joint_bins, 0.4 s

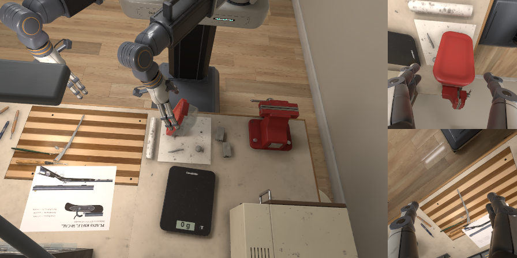R joints 30 95 83 0 -95 -88, 486 -418 179, 0 1 -100, 53 85 1, 126, tips 0 -75 146, 12 74 147, -12 74 147. L joints -32 92 168 -21 -102 31, 555 -47 176, 2 39 -92, -100 -2 -3, 122, tips 0 70 146, 12 -69 147, -12 -69 147. Torso joints 654. Camera 948 -18 851, -43 5 -90, -4 100 7

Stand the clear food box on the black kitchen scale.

128 128 128 128 128 128 255 128 128 128 128 128 128 128 128 128 113 113 158 100 110 133 246 128 128 128 128 128 128 128 128 128 128
